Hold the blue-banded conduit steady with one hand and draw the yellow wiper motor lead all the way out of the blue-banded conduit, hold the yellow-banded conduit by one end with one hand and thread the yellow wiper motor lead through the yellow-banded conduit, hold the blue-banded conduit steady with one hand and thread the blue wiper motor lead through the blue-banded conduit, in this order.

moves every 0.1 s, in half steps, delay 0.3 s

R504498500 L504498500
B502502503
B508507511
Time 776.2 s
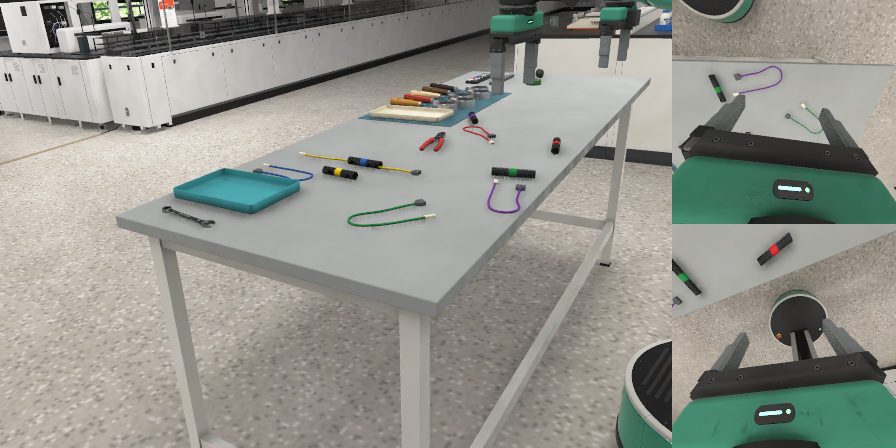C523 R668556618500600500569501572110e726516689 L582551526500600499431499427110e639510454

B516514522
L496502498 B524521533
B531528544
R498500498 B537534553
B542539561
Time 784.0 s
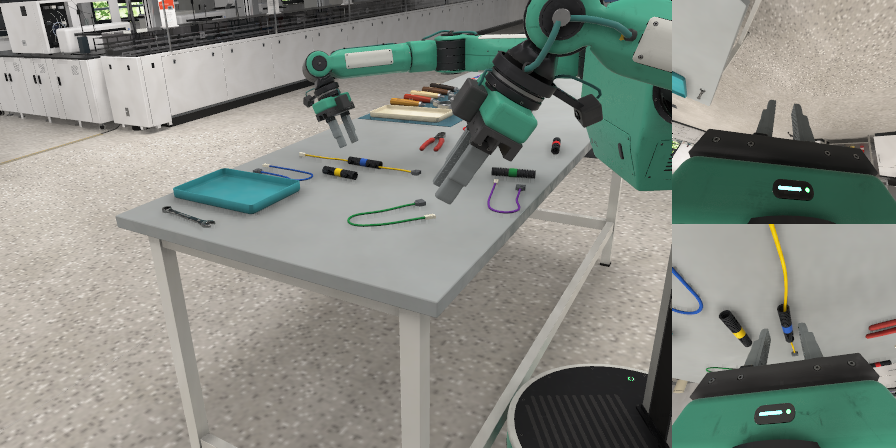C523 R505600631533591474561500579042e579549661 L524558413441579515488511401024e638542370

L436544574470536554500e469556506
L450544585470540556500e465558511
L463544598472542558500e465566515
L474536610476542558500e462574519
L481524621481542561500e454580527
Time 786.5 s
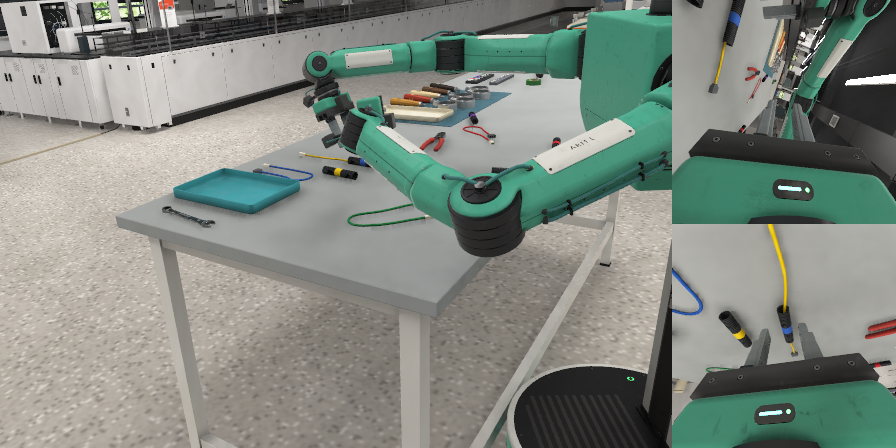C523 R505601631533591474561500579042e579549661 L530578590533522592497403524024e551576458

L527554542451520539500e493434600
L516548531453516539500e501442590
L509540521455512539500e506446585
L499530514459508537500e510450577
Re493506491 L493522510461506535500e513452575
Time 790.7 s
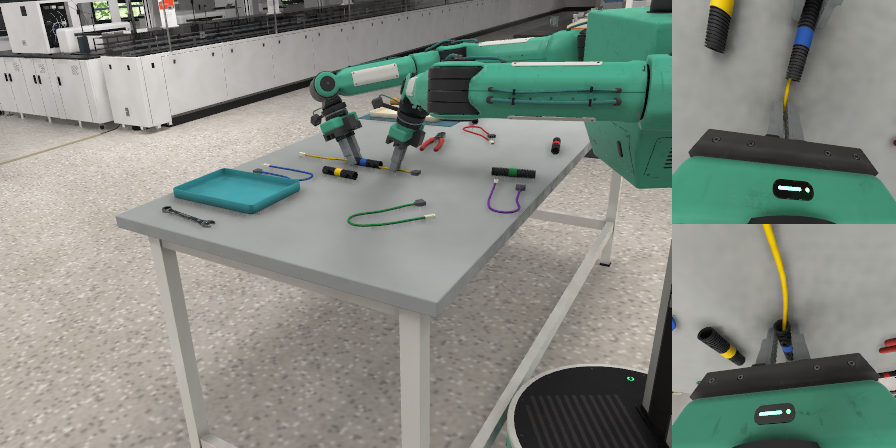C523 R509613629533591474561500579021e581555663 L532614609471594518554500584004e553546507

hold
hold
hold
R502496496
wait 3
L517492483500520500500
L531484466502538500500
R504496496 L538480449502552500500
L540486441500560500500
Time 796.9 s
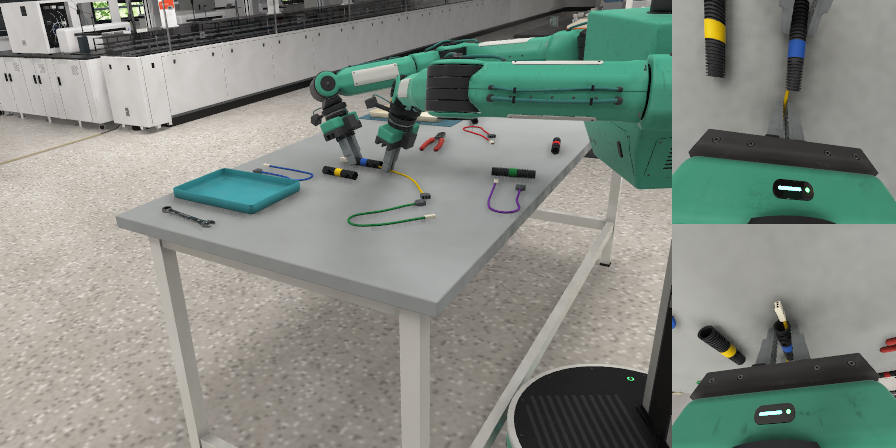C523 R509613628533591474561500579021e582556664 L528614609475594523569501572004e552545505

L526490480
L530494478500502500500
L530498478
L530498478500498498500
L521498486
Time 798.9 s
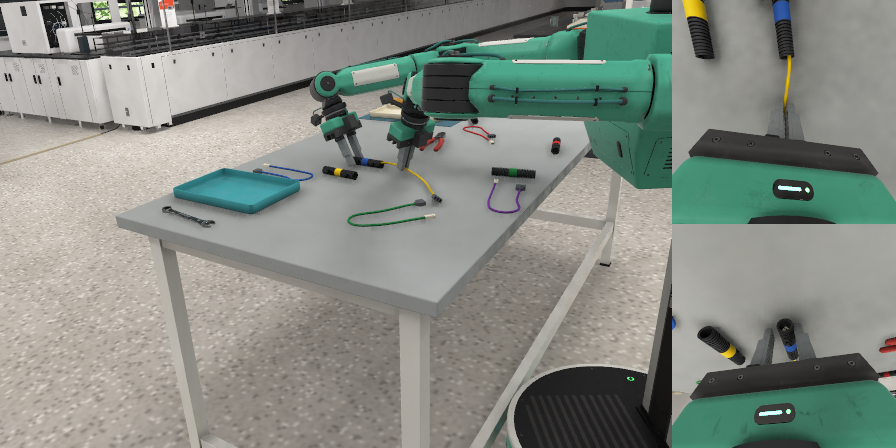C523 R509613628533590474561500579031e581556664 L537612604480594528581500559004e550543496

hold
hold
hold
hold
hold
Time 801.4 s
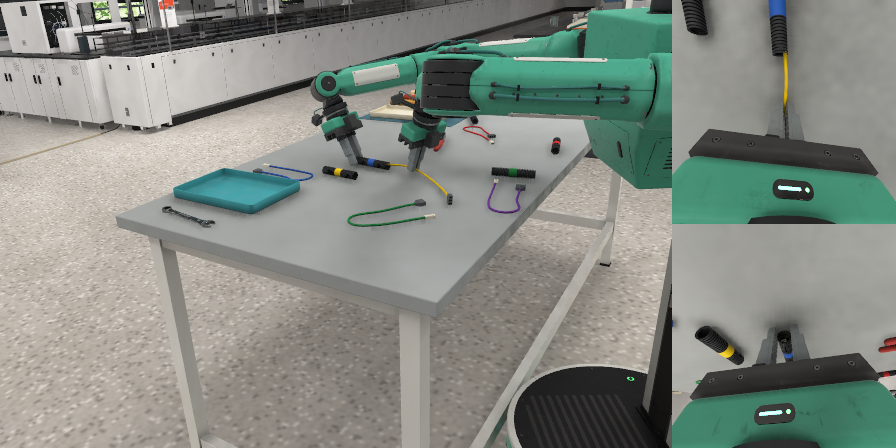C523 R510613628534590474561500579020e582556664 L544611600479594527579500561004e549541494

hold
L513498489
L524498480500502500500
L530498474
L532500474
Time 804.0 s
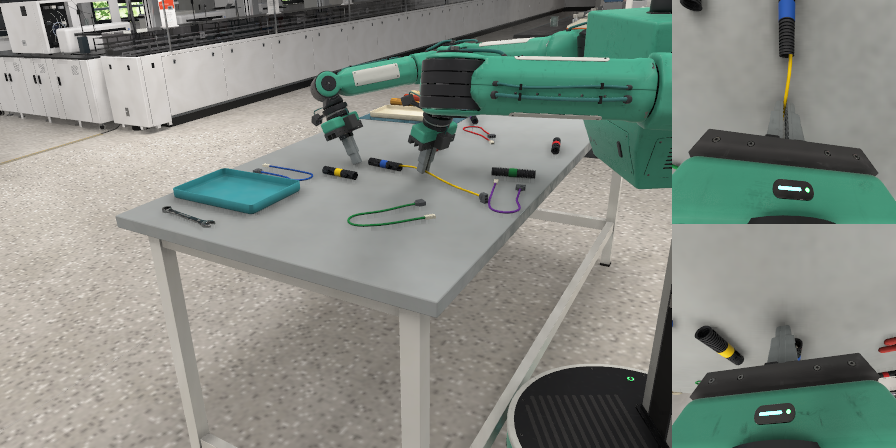C523 R510613629533591474561500579000e582556664 L549612596479594527580500560004e548540490

hold
hold
hold
hold
hold
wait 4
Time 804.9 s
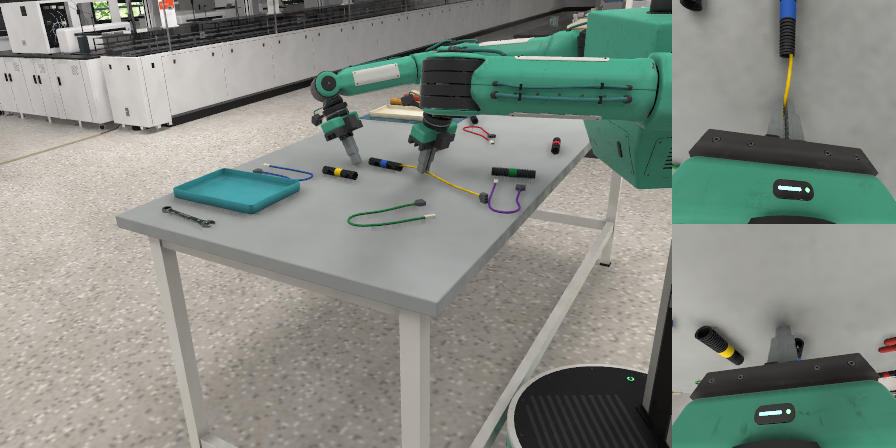C523 R510613629533591474561500579000e582556664 L549612596479594527580500560004e548540490

hold
hold
hold
hold
hold
hold
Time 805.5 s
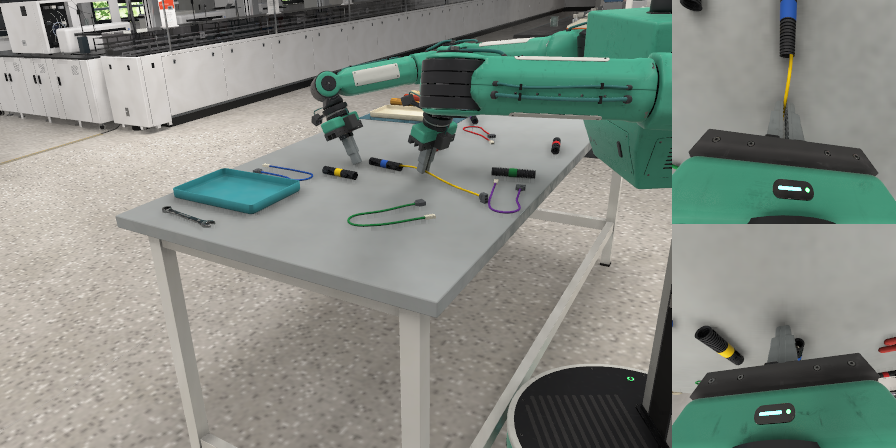C523 R510613629533591474561500579000e582556664 L549612596479594527580500560004e548540490

R515480493500500500540
R529466488
R544466481500506500500
R554478476498512498500
R562492472496516496500
R560504472496516496500
R542522479498512498500
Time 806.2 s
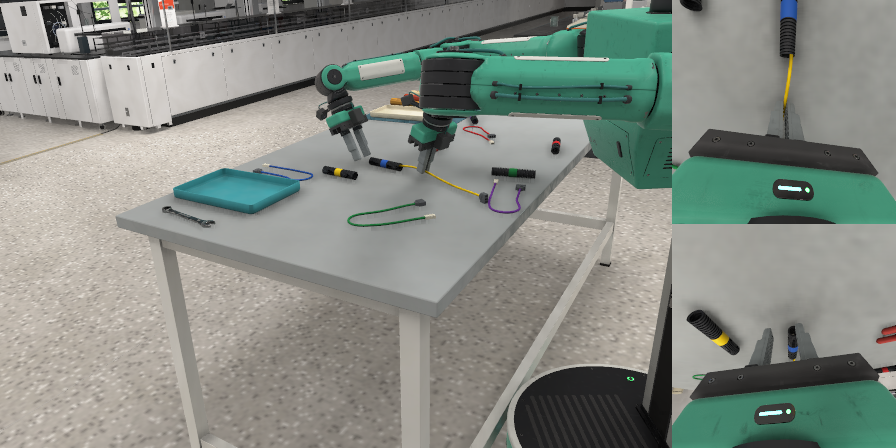C523 R516608626533591473563500577040e588554670 L549612596479594527580500560004e548540490

R521532490498506498500
R508526495
hold
hold
R502498498500500500460
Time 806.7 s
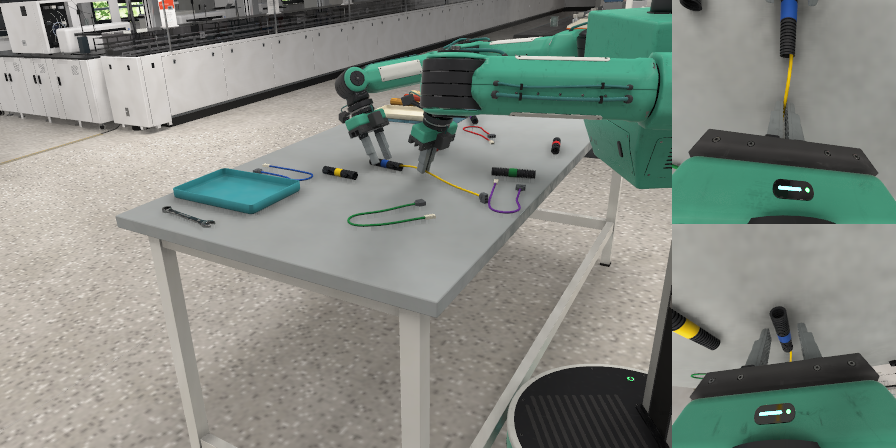C523 R526613621532589468571500571040e594557674 L549611596479594527580500560004e548540490

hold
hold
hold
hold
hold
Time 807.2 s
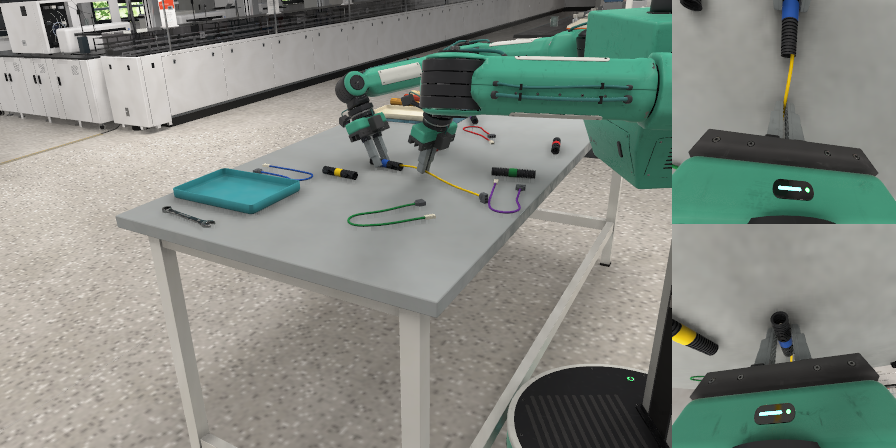C523 R526613621532589467571500571021e594557674 L549612596479594527580500560004e548540490

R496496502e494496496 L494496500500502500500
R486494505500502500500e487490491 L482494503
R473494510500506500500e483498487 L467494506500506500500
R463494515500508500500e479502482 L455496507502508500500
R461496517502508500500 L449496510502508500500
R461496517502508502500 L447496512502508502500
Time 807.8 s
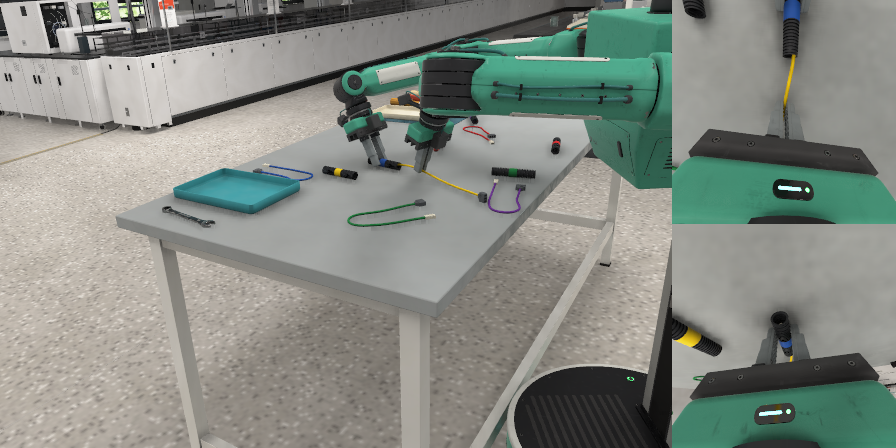C523 R523613623532589467572500569021e592556673 L545611596480594527581500558004e548540490

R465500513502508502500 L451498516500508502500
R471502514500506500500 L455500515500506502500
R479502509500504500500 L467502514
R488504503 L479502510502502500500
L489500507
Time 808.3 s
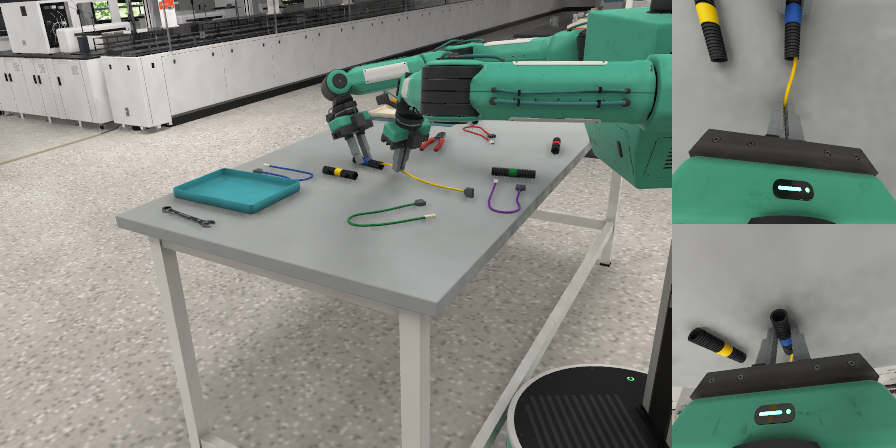C523 R513613627529589465577500564021e587557669 L532611600482594529585500552004e549543492

hold
hold
hold
hold
hold
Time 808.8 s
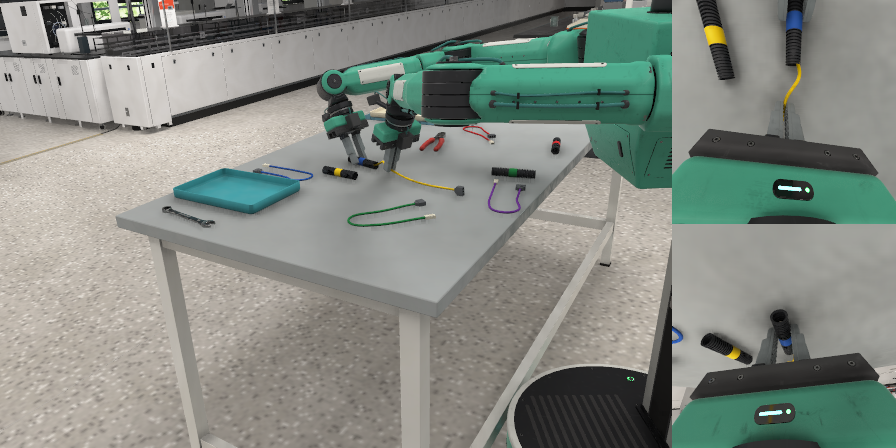C523 R512613628529589465577500564021e586557668 L529611602482594529586500552004e549545494

hold
hold
L506498496500496500500
L513498493500494500500
L517500491500492500500
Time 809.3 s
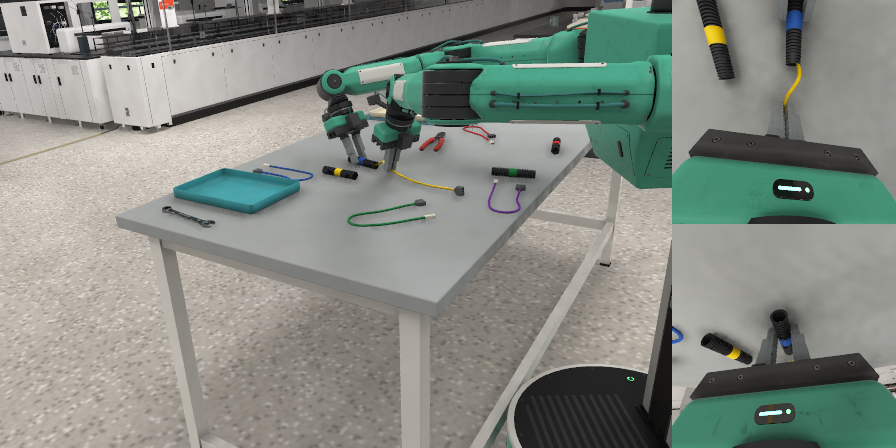C523 R512613628529589465577500564021e586557668 L529612602482594529586500552004e549545494

L515500491500490500500
L517500493500490500500
L515500493500492500500
L511500493
hold
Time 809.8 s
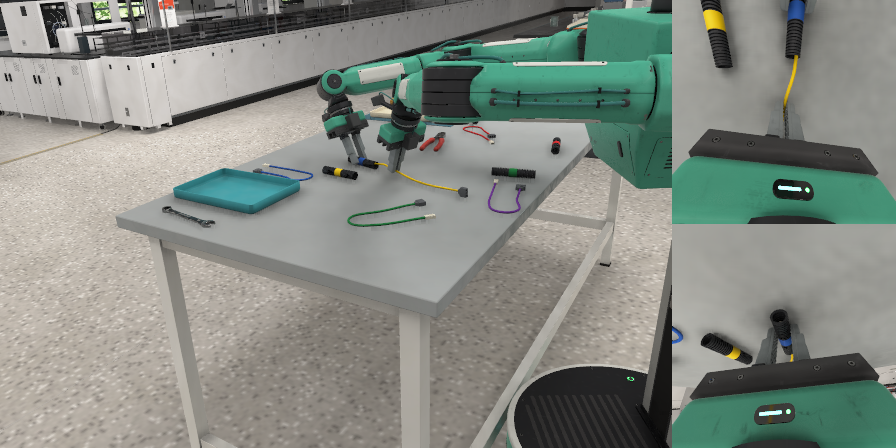C523 R512613628529589465577500564021e586557668 L532612600480594528582500558004e549543493

hold
hold
hold
hold
hold
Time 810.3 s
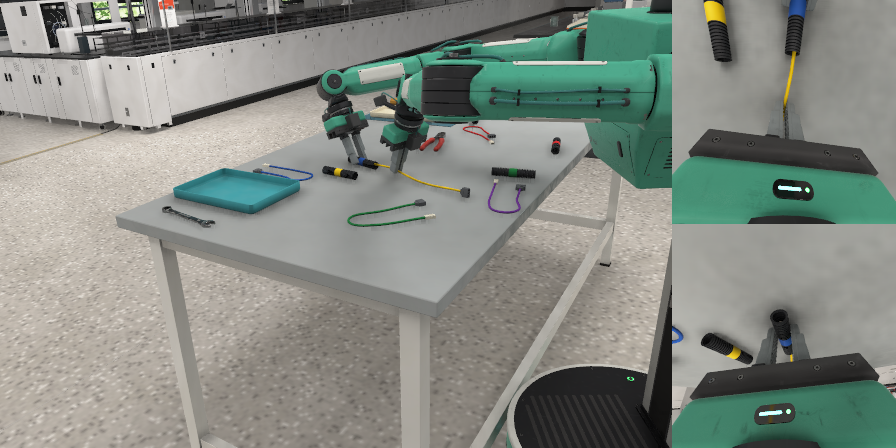C523 R511613628529589464577500564021e586557668 L533612600479594528580500559004e549543493

hold
hold
hold
hold
L504498496500500498500
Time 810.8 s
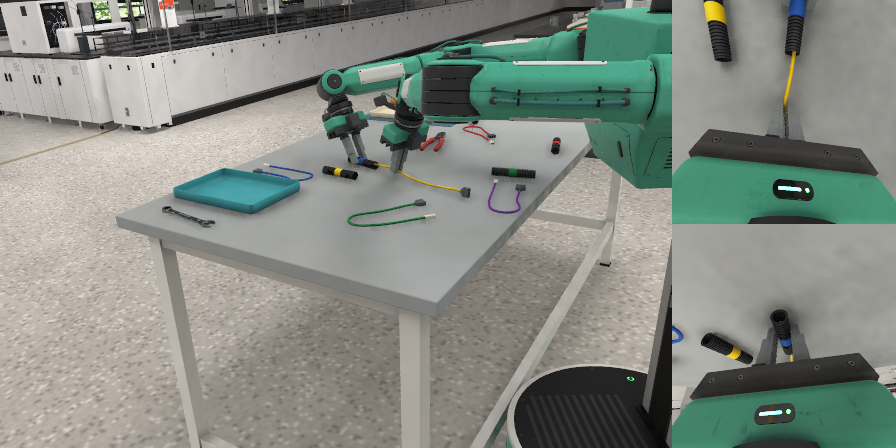C523 R511613628529589464577500564021e586557668 L533612600479594528580500559004e549543493

L504498494509498489500
L504498494518498477500
L505498492522498472500
L505500492522500472500
L507500492520500473500
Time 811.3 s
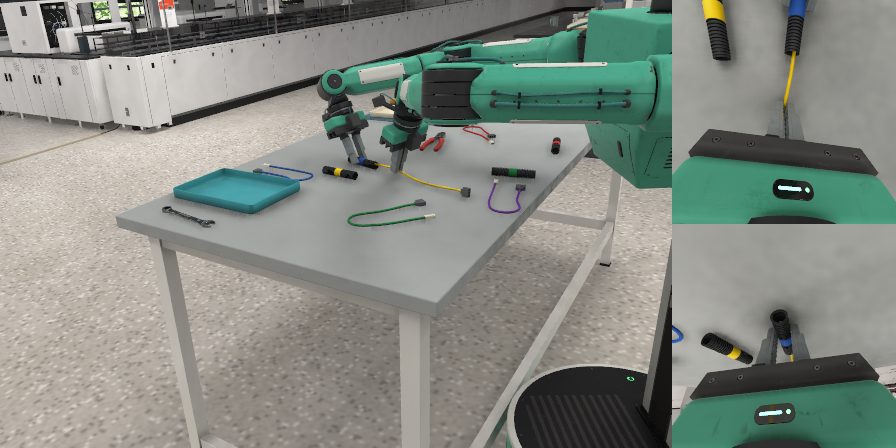C523 R512613628529589464577500564021e586557668 L533612600486593534579490560004e548546489

L509498491516498477500
L511498489516498479500
L511498487514500479500
L509498487514500479500
L509498489513500481500
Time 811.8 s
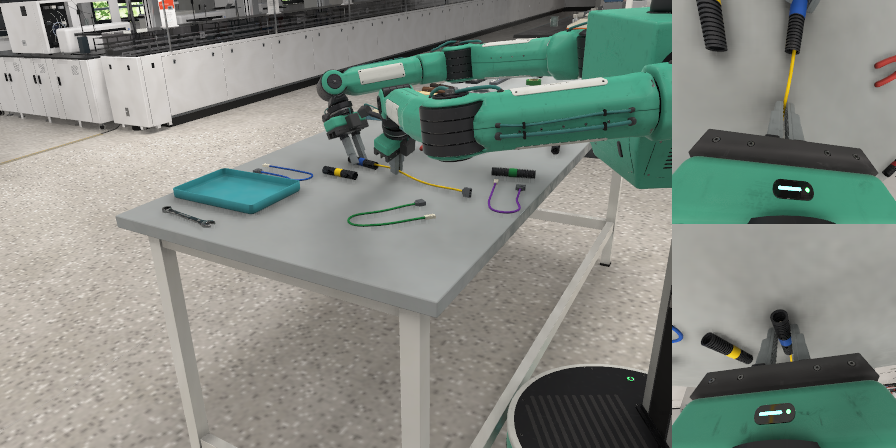C523 R512613628529589464577500564021e586557668 L534612599504587549574464557004e547557480

L509498489
L509500491502502494500
R500502506
hold
hold
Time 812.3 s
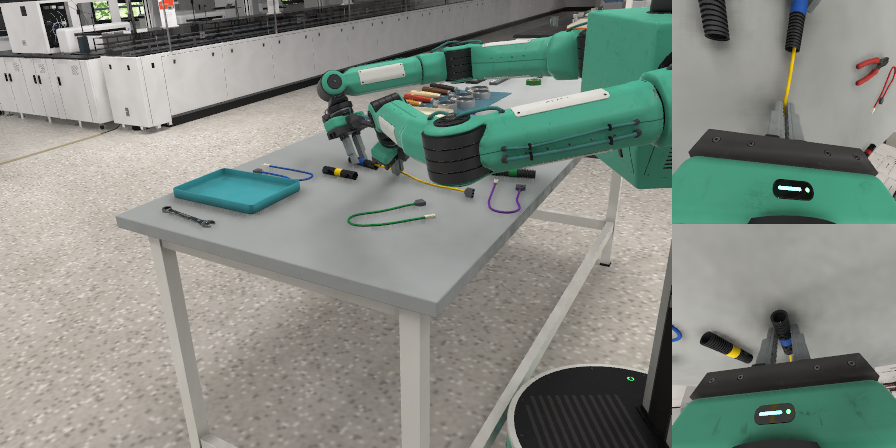C523 R512613627530588464577500564021e586557668 L535612598513581558568450554004e548563475

hold
L509498491487502509500
L511500489478502522500
L513498491472502528500
L513500489472502528500
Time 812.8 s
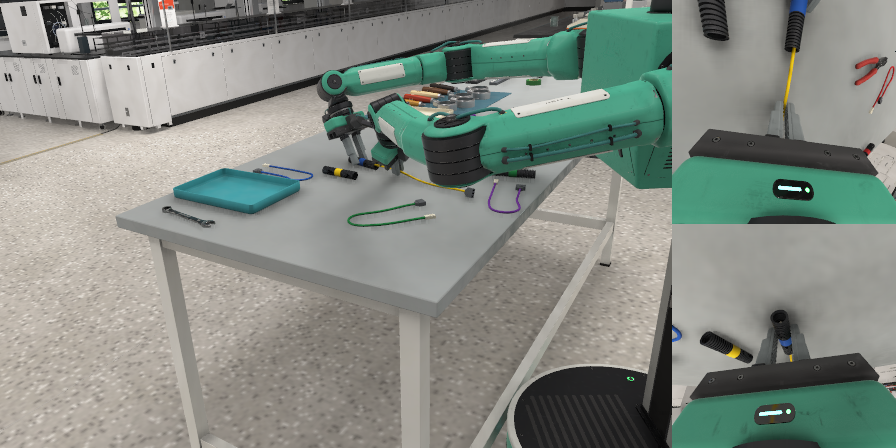C523 R512613627530588464577500564021e586557668 L535612598512582556569453555004e547562476

L511500487472502528500
L505498492474502530500
L504500496474500530500
L506500496474500530500
L506500494474500530500
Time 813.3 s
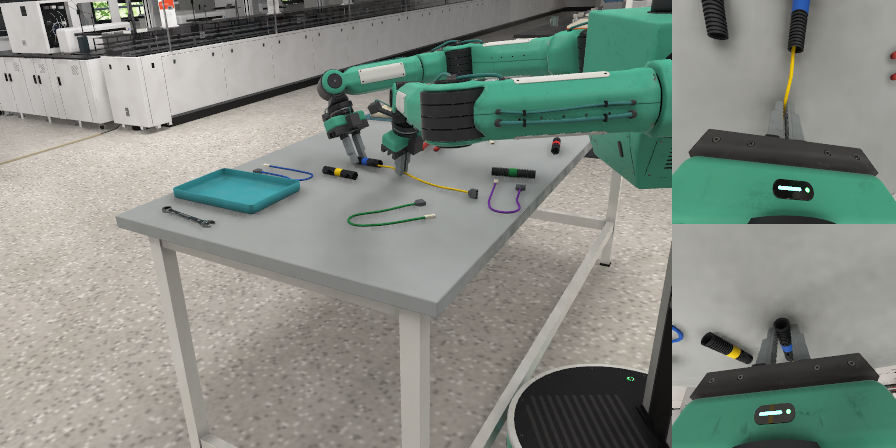C523 R512612628529589465577500564021e586557668 L536612597489593536578486561004e547547485

L507498492476500528500
L506498494485500517500
L504498494
hold
L504498494500500500500
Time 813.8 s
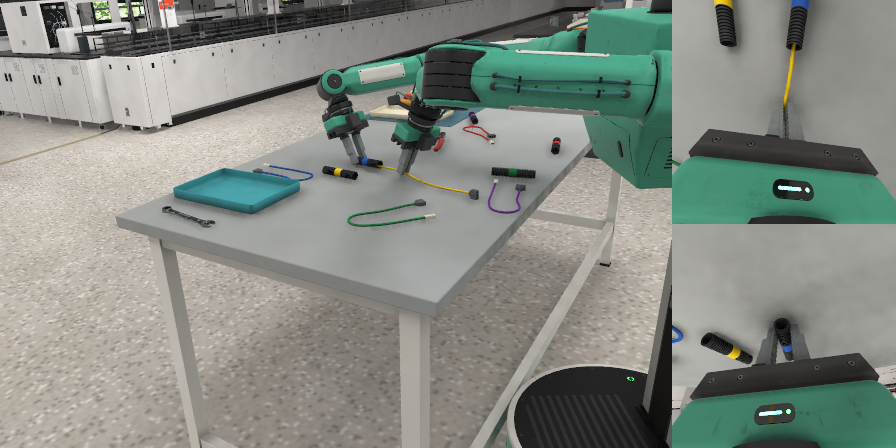C523 R512613628529589464577500564021e586557668 L537612596466592517578517561004e550537496

hold
hold
R500500500500502502510 L496500506505500490500
R500500500500502500507 L487500515511498483500
R502498498500500500500 L480498523515496481500
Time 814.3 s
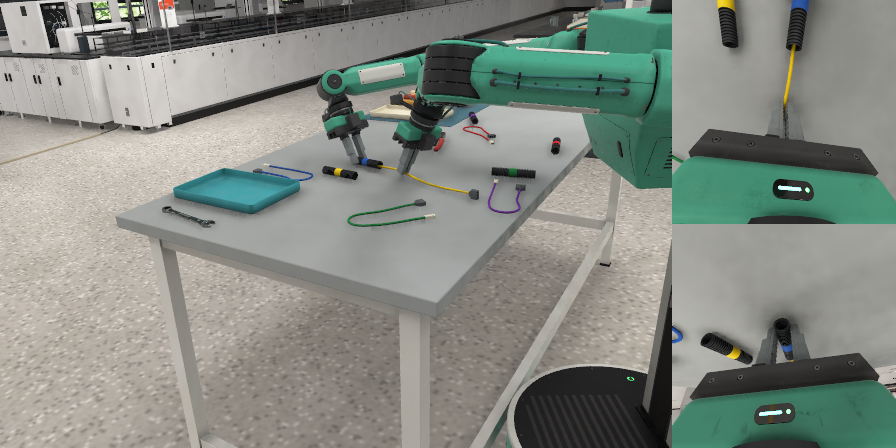C523 R512613628529589464577500564021e586557668 L536612596465592517577518561004e550537496

L482496523515498483500
L489496513511498489500
hold
hold
R502498498500500500473
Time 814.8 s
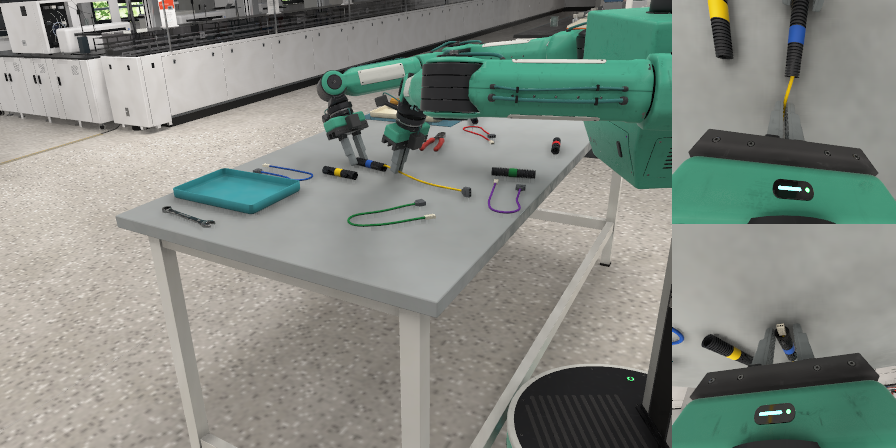C523 R511613628529589464577500563028e586557668 L532612601478594526577500563004e549543495

hold
hold
hold
hold
hold
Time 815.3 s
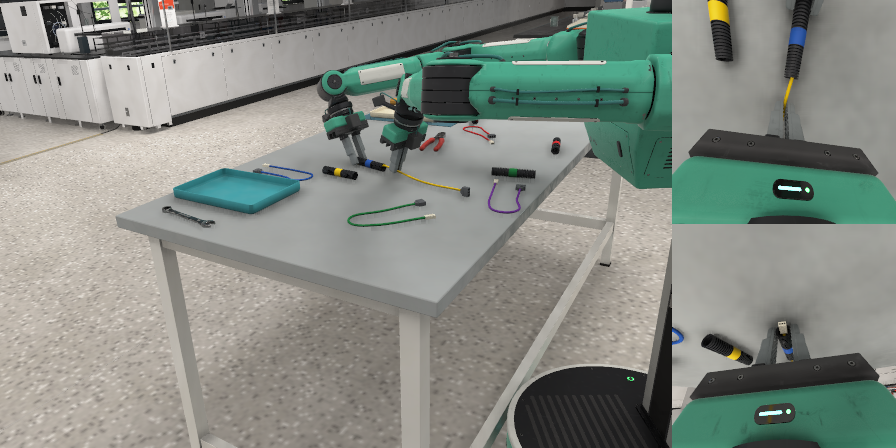C523 R511613628529589464577500563021e586557668 L532612601478594526577500564004e549543494

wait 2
R500496498 L502498500
R496496506 L498498504
R489498515 L493498510
R484498521 L491498511
R485498519 L493500512500500500518
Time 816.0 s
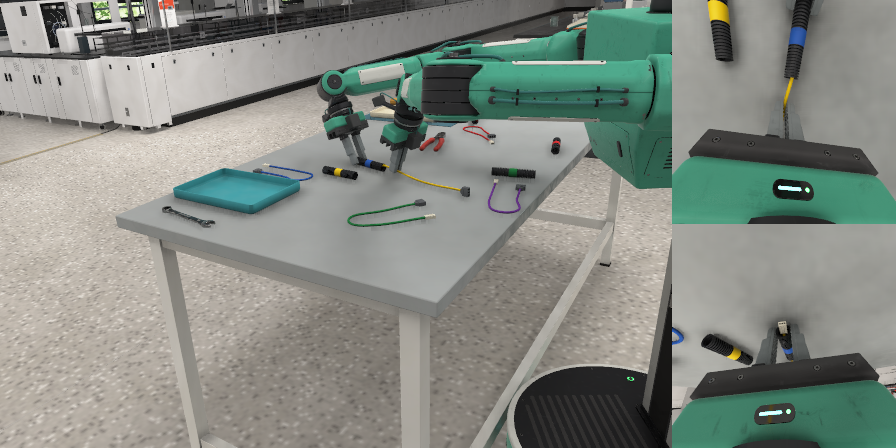C523 R511613628529589464577500563021e586557668 L532612601478594526577500563004e549543495

R491496511 L496502506
R498496502502500500510 L502502496
R502498498502500500509 L518482477498500500500
L533460458496500498500e493468465
L549464439494500496500e491464457
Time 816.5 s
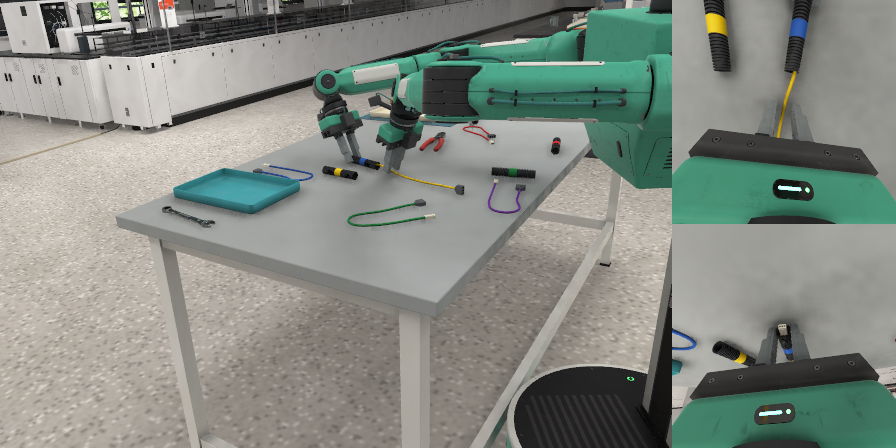C523 R508613633529589464577500563021e584557666 L530613604478594526577500564022e550544497

R504496496 L557484430492500493500
R509498489 L560500426489500491500
R513496483500500502471 L560498426489500489500
R513498485 L562500426489500491500
R508498495500500500500 L560498424489500491500
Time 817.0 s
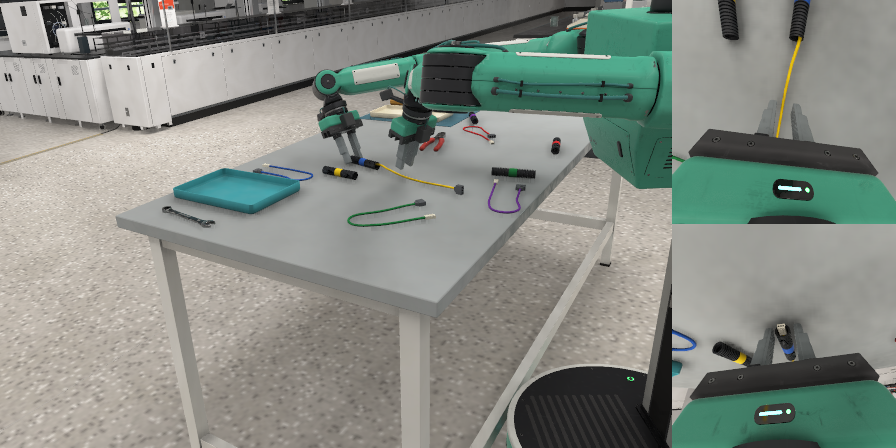C523 R508613633529589465577500563030e584557666 L540607591481596522577500564022e548537486

L560498424489500491500
L555500430491500491500
L537500455492500493500
L515500481
hold
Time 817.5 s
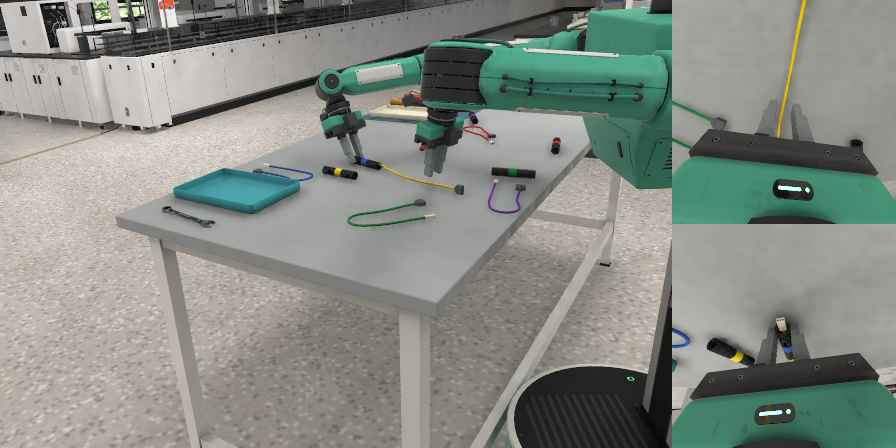C523 R510613631529589465577500563021e585557667 L555607572489598513577500564022e547534474

hold
hold
hold
L504516498506498504496
L504532498511496509500
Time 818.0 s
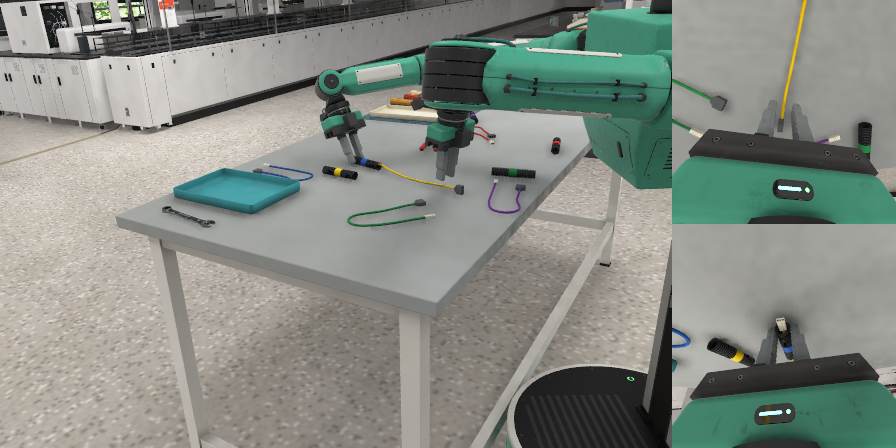C523 R510613631529589464577500563021e585557667 L558608569491599511577500564022e547534473

L502534498509496509500
L500524498504498504482
hold
L502504498
hold
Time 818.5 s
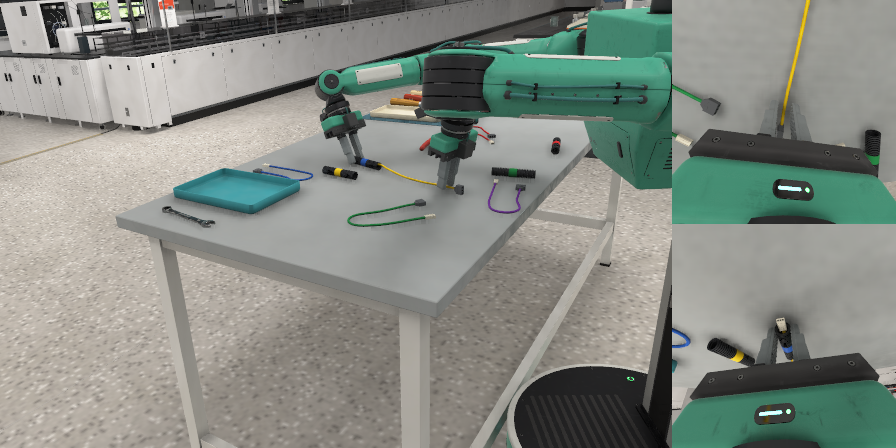C523 R510613631529589465577500563021e585557667 L558614569486598516576500565004e546537472

L500498498500504500500
L494494494502524500500
L485492487502546500500e500498470
L475494482502560500500
L469496480502562500500
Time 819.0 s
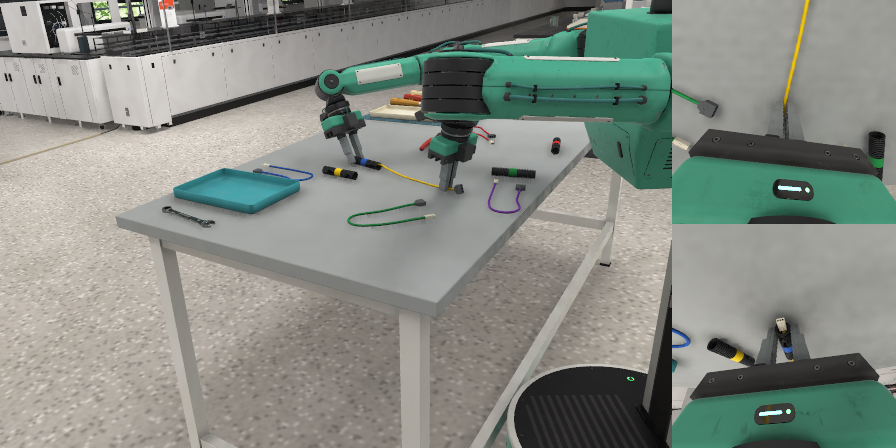C523 R510613631529589464577500563021e585557667 L558614569487598516580500560004e546538471

L465500481502562500500
L467502484500558502516
L479502490500536502500
L494500496500514500500
hold
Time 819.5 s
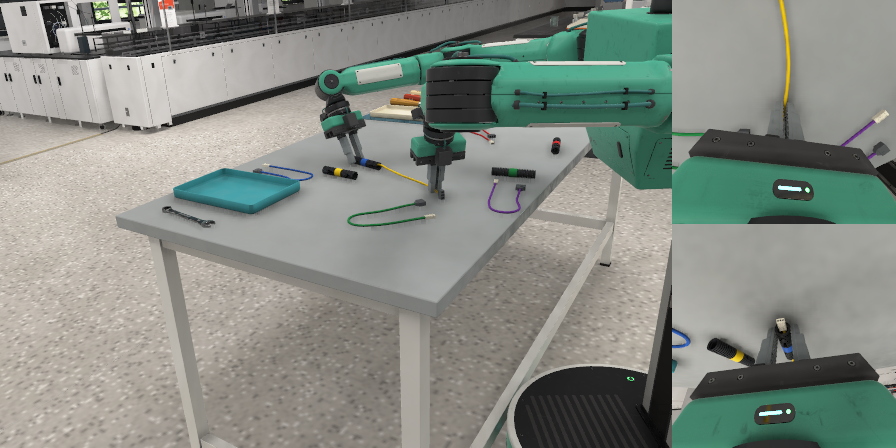C523 R510613631529589465577500563021e585557667 L550614564498598521599500511008e546540462

L502494502
L493476520502490502500
L481456541504482502500
L469464566506472502500
L462486581508464503500
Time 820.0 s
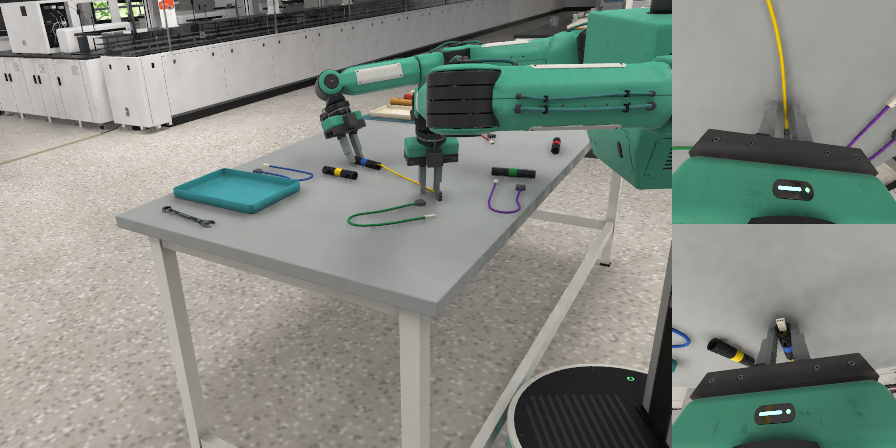C523 R510613631529589465577500563021e585557667 L548613565498598521600500507020e546540462

L459500589508460503500
L455500591508460503500
L455500593510460505500e509508589
L457502593510460505500e515506591
L457502591510460505500
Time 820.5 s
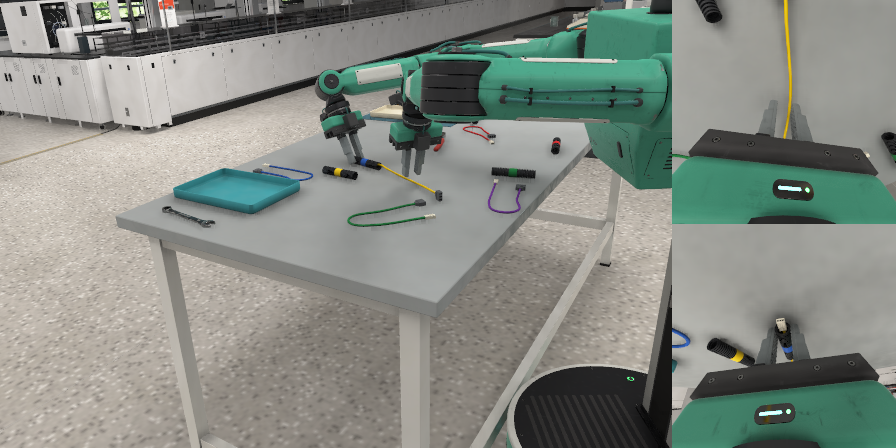C523 R510613631529589464577500563021e585557667 L538608586490596525593501537020e547539481

L460502585508464505500
L474498554506476502500
L491498519
L498498498502498502500
hold
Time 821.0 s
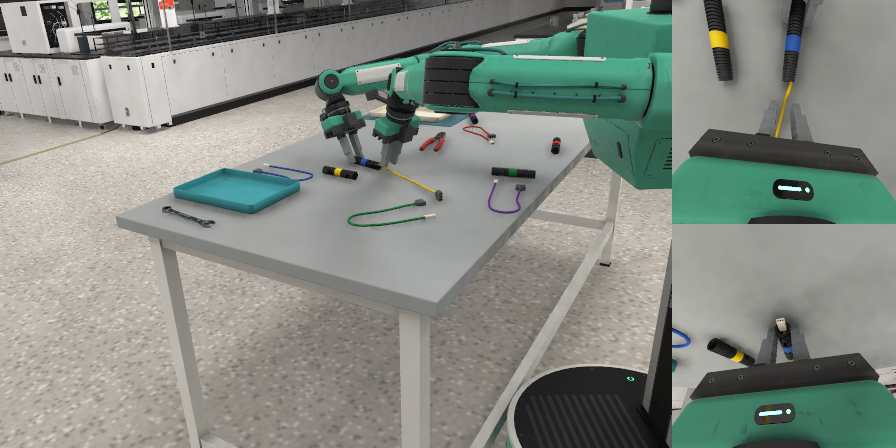C523 R510613631529589464577500563021e585557667 L528609608479594526577500563020e551541502

hold
hold
L497508508500508500497
L495518514500514500500
L495526510500510500500
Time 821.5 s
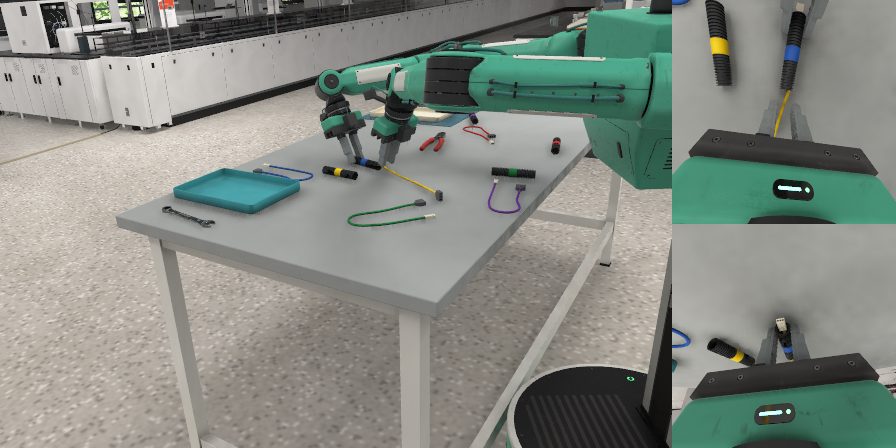C523 R510613631529589464577500563021e585557667 L527609608478594526577500564020e552541502

L498524502
L502516498
hold
hold
L502502498500502500483
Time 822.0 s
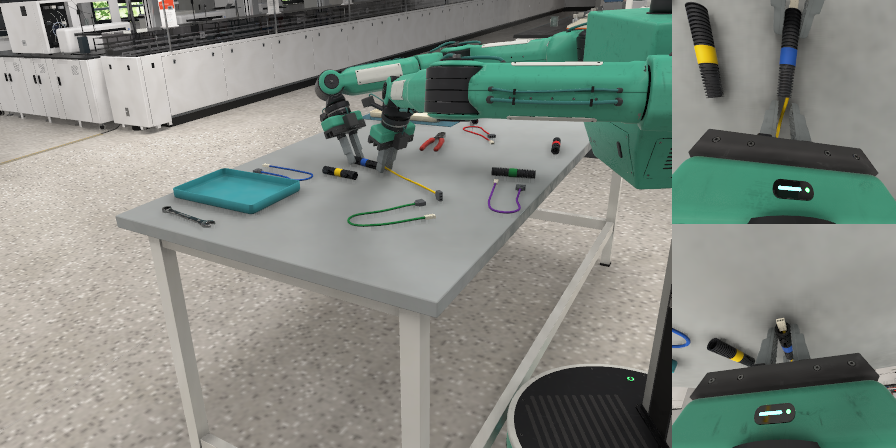C523 R510613631529589465577500563021e585557667 L526614610480594527581500559017e552545504

hold
hold
hold
hold
hold
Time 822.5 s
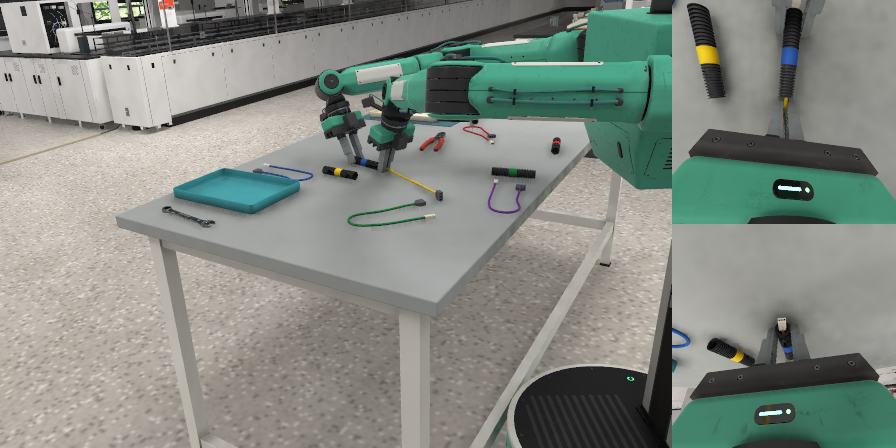C523 R510613630529589465577500563021e585557667 L526614610479594527581501558004e552545504

hold
L506498500508502503500
L504494496514504507500
L501490492517506511500
L499486492515506511500
